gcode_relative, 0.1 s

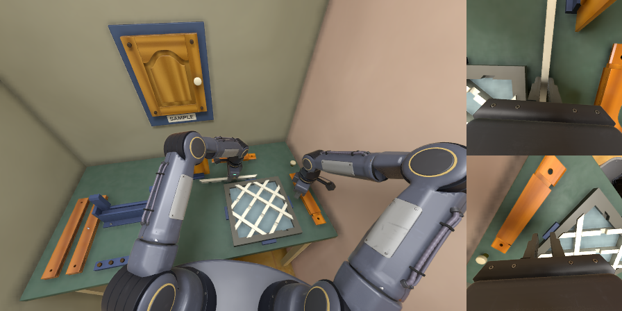R 483 -240 81, 0 0 -100, -88 48 0, 23. L 577 87 18, -4 21 -98, 98 22 0, 13. Base. Camera 53 8 769, 67 7 -74, 11 -99 0

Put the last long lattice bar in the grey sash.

T2 G91 G1 X-1.6 Y-0.9 Z11.2 A0.1 B0.1 C-0.2 S0.2
